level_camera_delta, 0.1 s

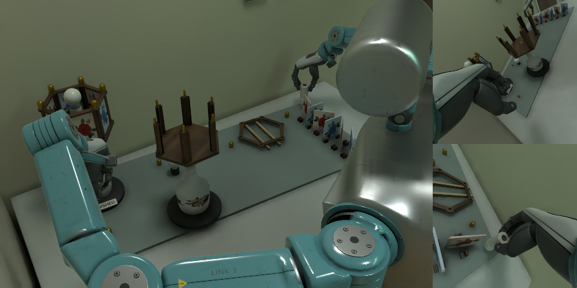R 265 828 1401, 0 100 0, -85 0 53, 22, tips 15 28 125, 24 66 125, 6 64 126. L -257 615 693, 0 100 0, -2 0 -100, 34, tips 15 -22 124, 24 -71 125, 7 -71 125. Base. Camera 927, -3 60 80, 100 5 0

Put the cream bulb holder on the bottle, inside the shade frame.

R481464491500494500485t501512497i499494499m500494498 L500500500500500500499t500500500i500501500m500500500 B500500500
